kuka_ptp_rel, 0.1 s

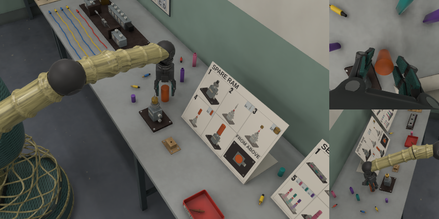R joints 125 4 42 71 141 68 141, 871 57 64, 0 0 -100, 99 -16 0, 60. Torso joints 407. Base. Camera 702 -1033 1130, 10 67 -74, 99 -15 0

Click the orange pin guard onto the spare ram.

GRIP(20.6)
